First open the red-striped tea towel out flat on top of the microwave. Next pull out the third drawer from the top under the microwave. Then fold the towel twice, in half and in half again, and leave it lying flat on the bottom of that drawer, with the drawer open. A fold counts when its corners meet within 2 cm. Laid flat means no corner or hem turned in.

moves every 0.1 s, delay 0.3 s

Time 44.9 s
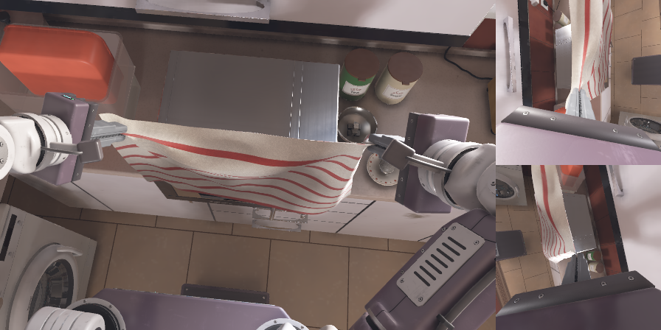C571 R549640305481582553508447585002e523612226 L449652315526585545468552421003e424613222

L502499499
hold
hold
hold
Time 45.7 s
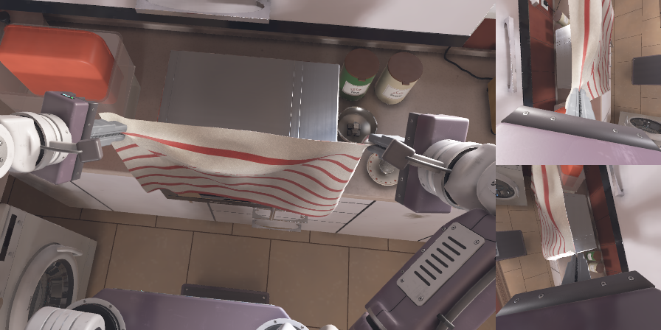C571 R549640305480582553508448585002e523612227 L449651315526585545468552421003e424613223

hold
R503500497 L501500498
R505499497 L499500498
R507499497 L497500499
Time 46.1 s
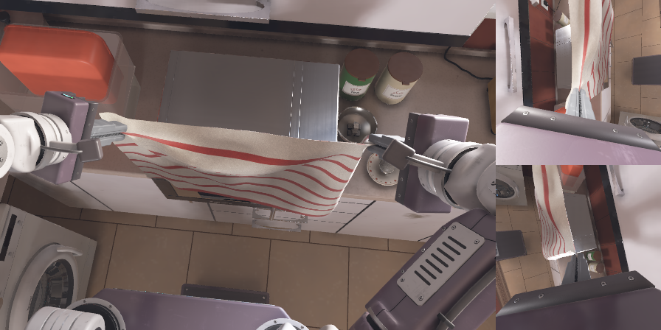C571 R549641305480582553508448585002e523612227 L449651315526585545468552421003e424613223

R508500498 L496501499499499501500
R508500498 L496501499
R507500497 L496501499
R507500497 L496500498
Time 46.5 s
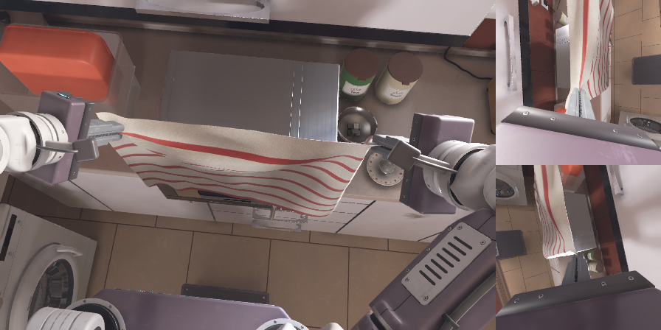C571 R550640305480582553508447585002e524612227 L448652316526585545468552421003e424613223

R507500497 L496500498
R507499497 L496500498
hold
R500501498 L503500498
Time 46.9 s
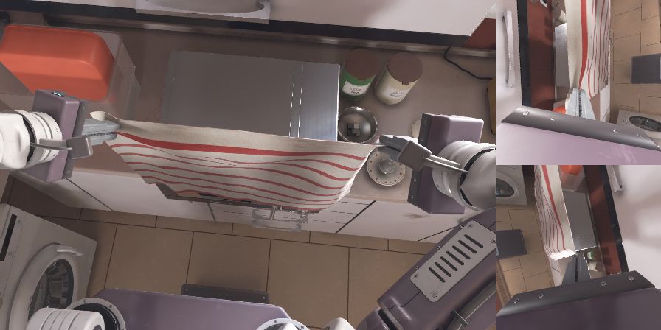C571 R553640305480582553508448585002e525613228 L446652316526586544468551420003e425612223

hold
R501500498
hold
hold
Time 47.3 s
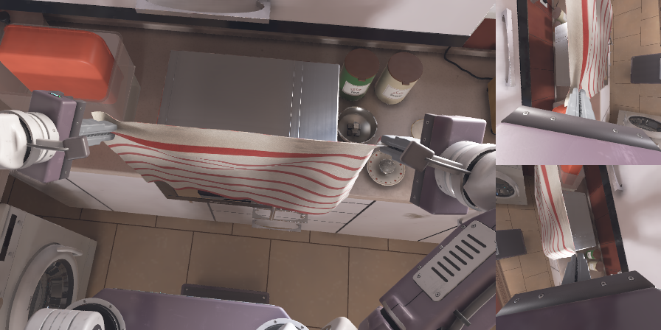C571 R553640305480583553508448585002e526613228 L445652316526586544468551420003e425612223

hold
hold
hold
hold
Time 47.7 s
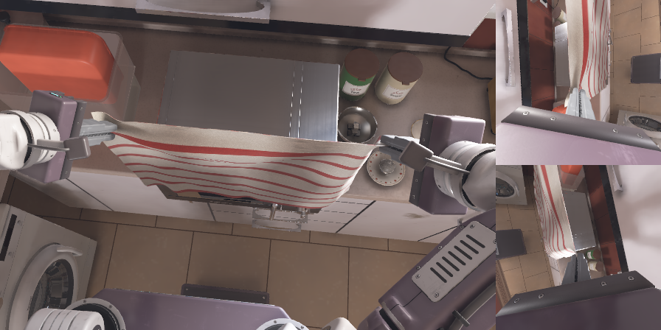C571 R553640305480582553508448585002e526613228 L445652316526586544468551420003e425612223

hold
hold
hold
R502504502499501503500 L502504501501500500500
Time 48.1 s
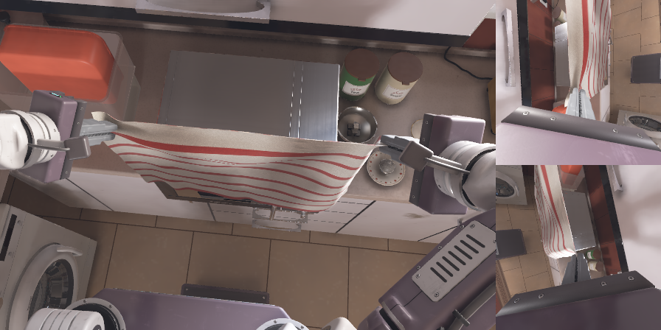C571 R553640305480582553508448585002e526613228 L445652316526586544468551420003e425612223

R503510506498502507500 L503509504502500500500
R503516511498503512500 L503513507503500500500
R504521515497504515500 L503517509504500500500
R504523517495504516500 L503519510504500500500
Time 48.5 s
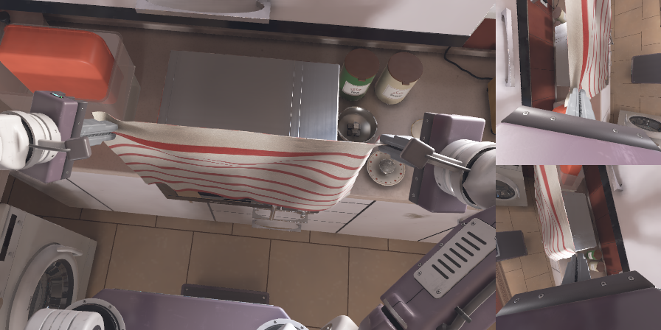C571 R553641306479583552511449585002e527613229 L445653316526585545468552421003e425612223

R504523517495504516500 L503519510504499500500
R503524517494504517500 L503520510504499500500
R503524518494505517500 L502521511505500500500
R504526522495506516500 L502523515504500500500
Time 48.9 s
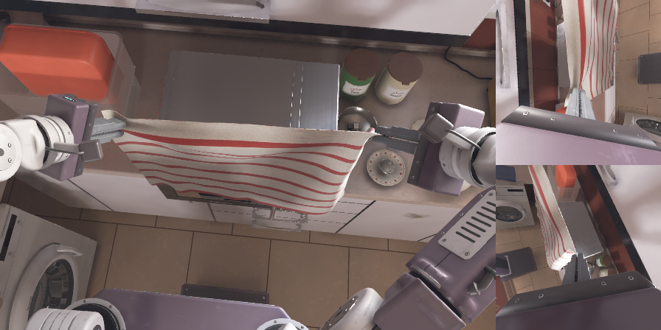C571 R554650313464580549525458587002e534615236 L446661321527583549468556423003e425613223

R505529526496507516500 L503525520503499500500
R505531531498509515500 L504527526
R506531534499511513500 L504528530502500501500
R506531535500511512500 L503528531
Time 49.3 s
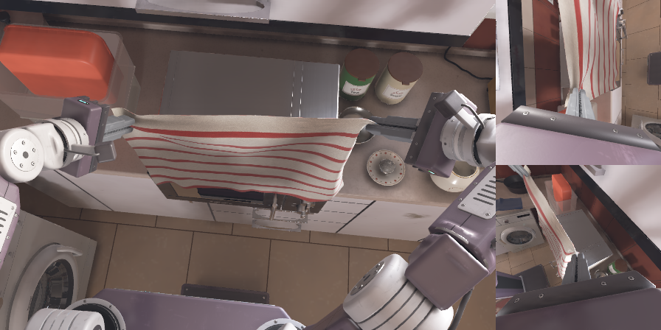C571 R554661322449573545540473588002e544621245 L447670328527580553469560426003e425612225

R506531535501511511500 L503527531
R506530534501511511500 L503527531
R507529534501510511500 L503527531
R507529535501510511500 L502527532
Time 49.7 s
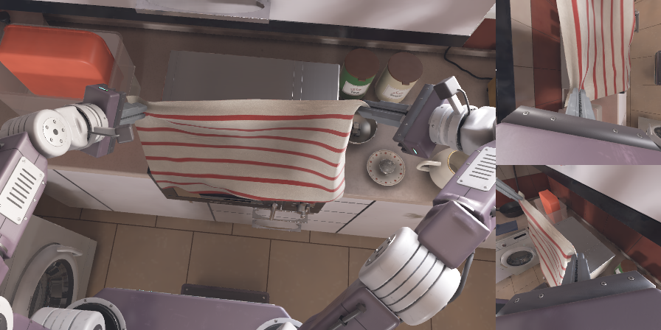C571 R556675338442563551555485582002e551629254 L449682341527579554468561427003e426612238

R507530535501510511500 L503527532
R507529533501510509500 L503526531
R507528531500511508500 L502525530
R507526529499512506500 L502523528
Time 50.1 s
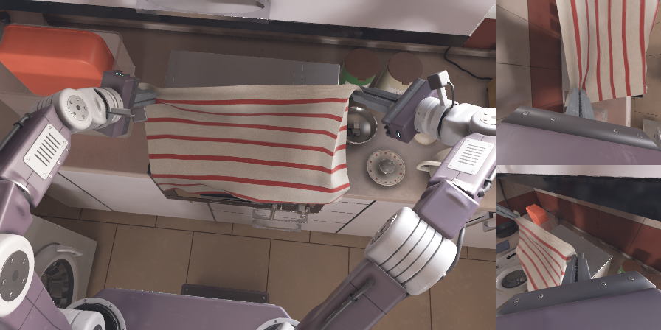C571 R557688353440554559568494574002e556639263 L450694355527579554468561427003e427616254

R506525527499513505500 L501522527
R506524526499513503500 L501521527
R506524524499513503500 L501520526
R507524524499514502500 L502520526
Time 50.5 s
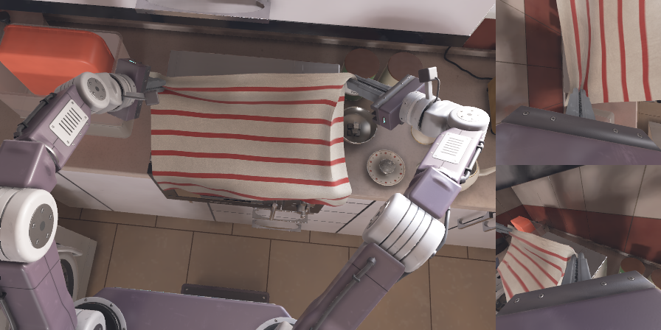C571 R558699366443549566576502565002e559650271 L452703367527579554468561427003e429623269

R507524524498514502500 L502520526
R507523524498514503500 L502520526
R506523524499514503500 L502520525
R506523524499514503500 L502520525
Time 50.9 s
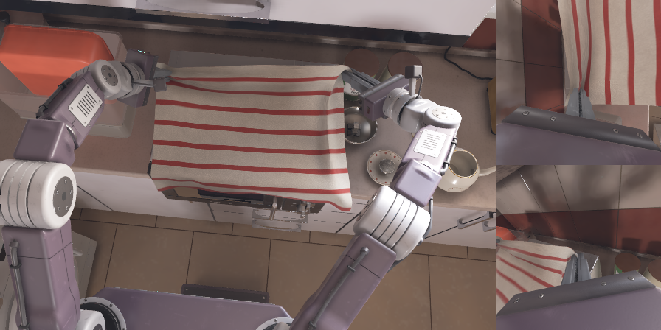C571 R560710377453548574586507551003e557656276 L453713379527579554468561427003e430632281

R506522522499513502500 L501519524
R505518518500511502500 L501516519
R504513512500509502500 L500512513
R504506504500506501500 L500505505
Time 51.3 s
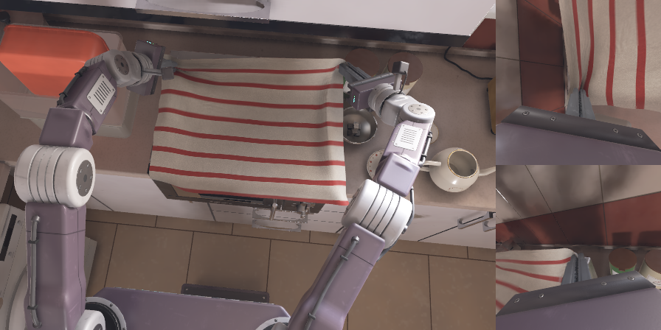C571 R561722390466549580594513532003e555665281 L454722392527579554468561427003e431644291

hold
hold
hold
L499500497
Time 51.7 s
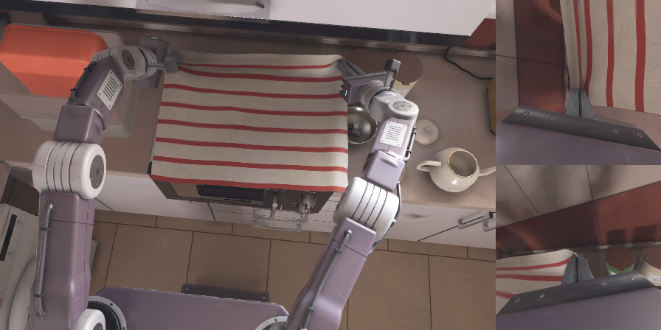C571 R562727396473550583596514523004e552672284 L454727398527579555468561427003e431654297

hold
hold
R502498496
hold
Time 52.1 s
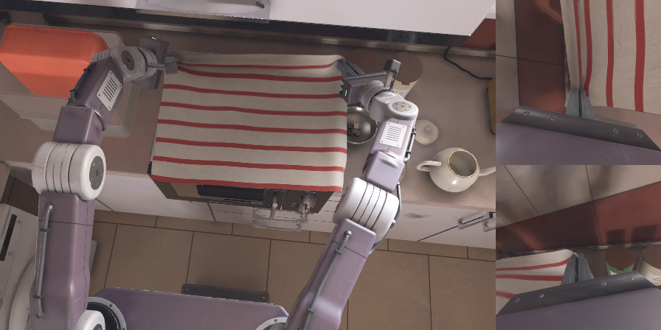C571 R562727395473549583596514523004e552671284 L454727397527579555468561428003e431654297

hold
R502497496502501500519 L499498497501499501533
R504495497504501499524 L499496498501499501540
R509491496504501498500 L495491498501499500532
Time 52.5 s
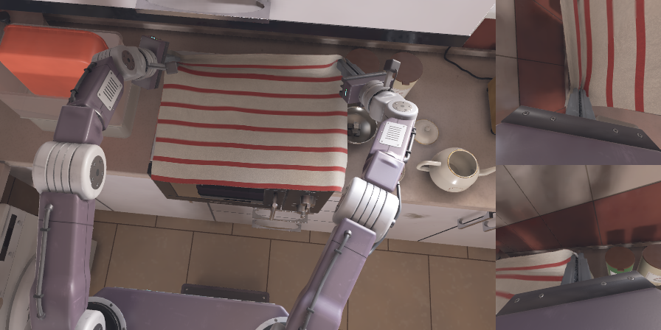C571 R562727396473549583596514523004e552671284 L454727397527579555468561428003e431654297

R514487493502502498500 L490487498502499500500
R521482491502503498500 L484483497502499500500
R524479487501502497500 L479479495502499499500
R521480478500497495500 L480479486500497495500
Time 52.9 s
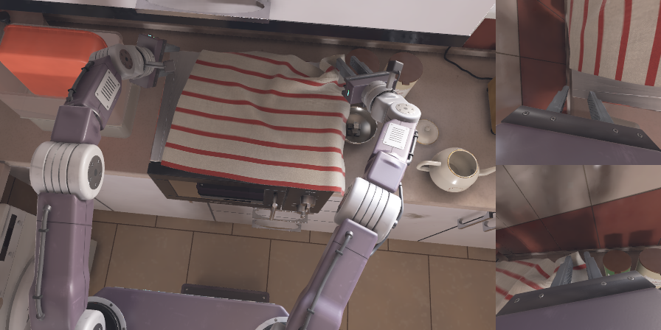C571 R565724396475547585597512522028e553670284 L452725398526578556469562428045e431653296

R515482470499491493500 L482482477498495492500
R508486465498487492500 L486484472496494490500
R503489463498485492500 L490487470494494489500
R501491463498484492500 L491489470493494489500
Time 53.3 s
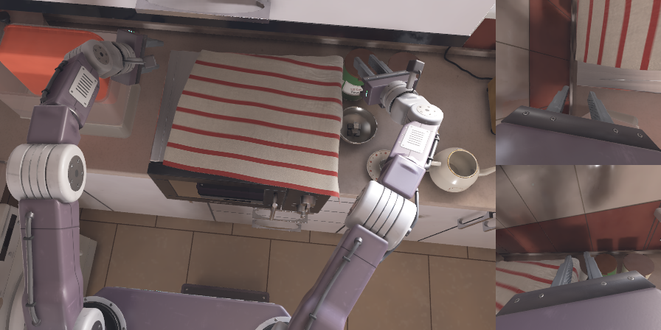C571 R573717391478547586597507521028e556664280 L445717396527577558473564428045e426646293

R500492464498483492500 L491490470493493489500
R500492464498483492500 L492490470493493489500
R501491464498483491500 L492490470493494489500
R500491464499483492500 L492490470493494489500
